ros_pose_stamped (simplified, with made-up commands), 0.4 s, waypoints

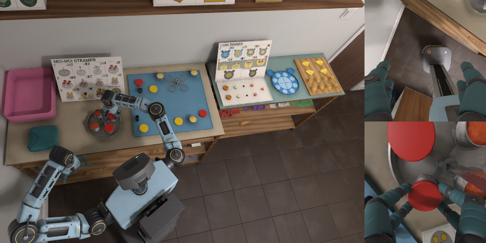R 594 -181 78, 0 0 -100, 83 56 0, 41, tips 19 -29 130, 19 28 130, -19 28 131, -19 -30 131. L 327 179 348, 0 0 -100, 0 -100 0, 112, tips 19 66 131, 19 -66 131, -19 -66 131, -19 66 131. Base. Camera -140 132 1607, 24 -38 -89, -65 -74 14
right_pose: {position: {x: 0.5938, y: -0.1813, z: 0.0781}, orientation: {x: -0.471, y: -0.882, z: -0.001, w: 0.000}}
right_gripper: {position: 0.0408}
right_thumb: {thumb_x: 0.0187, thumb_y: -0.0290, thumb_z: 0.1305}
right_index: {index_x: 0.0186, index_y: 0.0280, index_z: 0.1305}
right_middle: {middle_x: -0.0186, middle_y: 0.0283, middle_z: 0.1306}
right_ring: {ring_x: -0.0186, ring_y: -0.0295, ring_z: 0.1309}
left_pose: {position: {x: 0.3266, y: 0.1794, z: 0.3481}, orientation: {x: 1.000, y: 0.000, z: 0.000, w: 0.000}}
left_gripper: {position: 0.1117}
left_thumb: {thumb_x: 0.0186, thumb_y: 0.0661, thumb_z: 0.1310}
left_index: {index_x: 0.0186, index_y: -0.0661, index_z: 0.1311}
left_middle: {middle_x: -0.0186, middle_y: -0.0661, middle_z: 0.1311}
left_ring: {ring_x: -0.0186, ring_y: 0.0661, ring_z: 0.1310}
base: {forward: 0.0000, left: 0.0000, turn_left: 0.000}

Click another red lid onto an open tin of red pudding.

right_pose: {position: {x: 0.5938, y: -0.1811, z: 0.0670}, orientation: {x: -0.471, y: -0.882, z: 0.001, w: 0.001}}
right_gripper: {position: 0.0258}
right_thumb: {thumb_x: 0.0178, thumb_y: -0.0158, thumb_z: 0.1275}
right_index: {index_x: 0.0196, index_y: 0.0064, index_z: 0.1237}
right_middle: {middle_x: -0.0176, middle_y: 0.0062, middle_z: 0.1236}
right_ring: {ring_x: -0.0176, ring_y: -0.0072, ring_z: 0.1246}
left_pose: {position: {x: 0.3276, y: 0.1792, z: 0.3479}, orientation: {x: 1.000, y: 0.000, z: -0.001, w: 0.000}}
base: {forward: 0.0000, left: 0.0002, turn_left: 0.000}
